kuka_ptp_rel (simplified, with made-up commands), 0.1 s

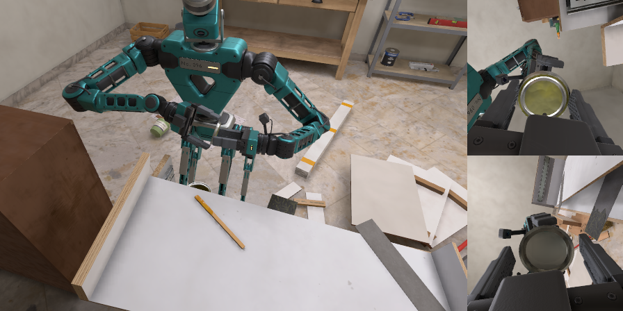R joints 72 33 -84 129 -145 22 -73, 337 119 283, 18 97 -19, 37 -24 -90, 94. L joints -5 49 3 124 -46 61 -90, 335 147 267, 9 -100 3, 93 10 36, 73. Torso joints 117. Camera 976 353 846, -69 -17 -70, -26 96 3

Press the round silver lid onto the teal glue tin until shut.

R: PTP_REL {A1 -0.11, A2 -0.07, A3 0.01, A4 -0.02, A5 -0.11, A6 0.05, A7 0.01}
L: GRIP(63.4)
